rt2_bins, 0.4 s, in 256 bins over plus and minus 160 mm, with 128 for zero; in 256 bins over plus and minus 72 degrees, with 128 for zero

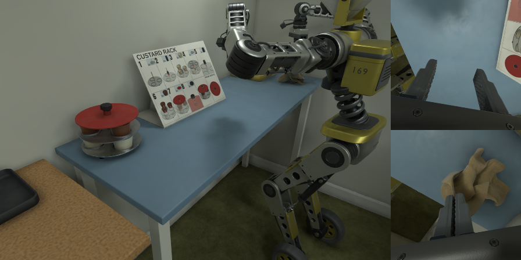R 364 -268 188, -1 0 -100, 84 -54 -1, 2. L 297 297 202, 6 -17 -98, 98 -16 9, 53. Base. Camera -348 1077 463, 66 -59 -46, -66 -75 0

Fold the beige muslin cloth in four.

0 140 144 159 128 128 128 245 128 128 128 128 128 128 131 128 128 128
